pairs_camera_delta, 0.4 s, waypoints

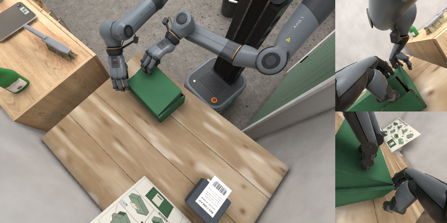R -192 -136 792, 3 41 91, 3 91 -41, 44, tips 16 17 123, 26 77 125, 6 77 124, -15 77 121. L -75 -199 754, -30 58 76, 68 -43 60, 46, tips 17 -15 124, 26 -77 125, 6 -78 125, -15 -74 121. Base. Camera 754, -2 -34 -94

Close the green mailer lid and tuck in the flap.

R: position x=+0 y=+0 z=+0 rotation rx=+0.0 ry=+0.0 rz=-0.1 grip=-1 thumb thumb_x=+0 thumb_y=+0 thumb_z=+0 index index_x=+0 index_y=-1 index_z=+0 ring ring_x=+0 ring_y=+0 ring_z=+0 | L: position x=+5 y=-1 z=+9 rotation rx=+9.4 ry=+10.0 rz=-3.9 grip=-3 thumb thumb_x=+0 thumb_y=-1 thumb_z=+0 index index_x=+0 index_y=-1 index_z=+0 middle middle_x=+0 middle_y=+1 middle_z=+1 ring ring_x=+0 ring_y=-3 ring_z=+0 | base forward=+0 left=+0 turn_left=+0.0
